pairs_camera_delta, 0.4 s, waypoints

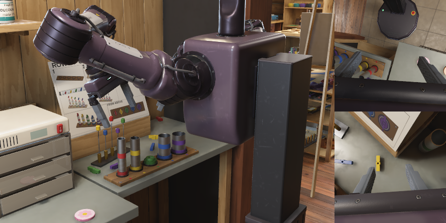R -33 -24 1855, -44 87 23, -8 -30 95, 58. L -137 4 1203, 38 87 32, -54 49 -69, 110. Base. Camera 654, -1 -96 -29

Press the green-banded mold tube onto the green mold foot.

R: position x=-36 y=-19 z=+84 rotation rx=-0.2 ry=-1.4 rz=+11.4 | L: position x=+0 y=+0 z=+0 | base forward=+0 left=+0 turn_left=+0.0
